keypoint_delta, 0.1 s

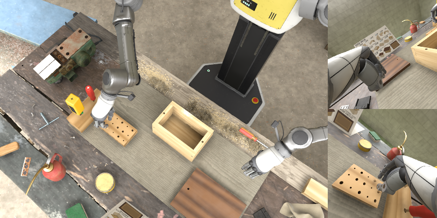R -223 1162 445, 0 100 0, -62 0 -79, 15, tips 16 34 134, 26 65 135, 7 66 135, -11 43 71. L 330 1094 232, -33 94 -10, 74 32 60, 0, tips 22 -48 87, 18 -52 135, 6 -47 81, -11 -43 72. Base. Camera 2055, 2 92 40, 100 -2 0

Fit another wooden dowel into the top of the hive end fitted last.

R500508501497500496503500503t500501500i500500500m500499500r499500500 L501498500502500496502500497t500500500i500500500m500500500r500500500 B500500500
